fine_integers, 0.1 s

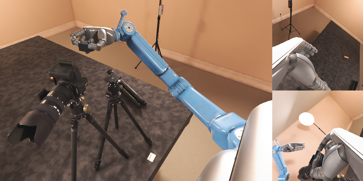R 783 -221 1627, -39 92 -6, 91 40 11, 20, tips 24 38 155, 25 95 156, 9 64 89, -15 61 79, -31 60 72. L 812 250 1698, 31 -77 -56, -72 -58 39, 136, tips 21 15 175, 30 -148 177, 6 -149 178, -18 -150 173, -40 -147 146. Camera 202 214 1980, 43 -62 -65, -81 -58 1
78273,-22086,162710,-8658,-14864,-9684,2037,2410,3803,15476,2450,9544,15627,877,6396,8916,-1478,6125,7937,-3140,5972,7211,81211,24960,169793,21527,-7802,8107,13630,2133,1545,17529,2993,-14845,17698,564,-14898,17792,-1781,-14996,17259,-3989,-14702,14587

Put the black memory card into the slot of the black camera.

78202,-17749,164371,-8086,-14184,-9729,537,2452,4249,15341,2508,9131,15493,879,6405,8917,-1513,6174,7903,-3036,5890,7290,81202,24987,169796,21516,-7807,8124,13630,2130,1544,17529,2994,-14844,17698,564,-14897,17792,-1783,-14996,17259,-3990,-14701,14587
